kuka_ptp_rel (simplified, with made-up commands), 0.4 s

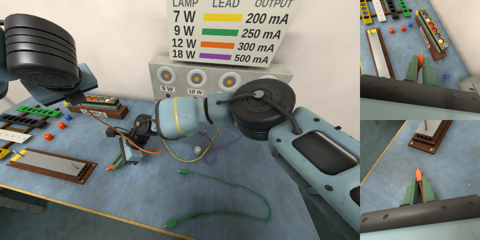R joints 125 -12 -121 71 -20 34 -77, 413 239 16, -32 65 -69, 90 44 0, 12. L joints 160 46 -114 124 74 -102 -64, 506 306 254, 49 53 -69, 73 -68 0, 12. Torso joints 357. Base. Head 0 46. Camera 212 0 460, 70 0 -72, 0 -100 0

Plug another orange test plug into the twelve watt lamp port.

R: GRIP(26.6)
L: GRIP(0.0)
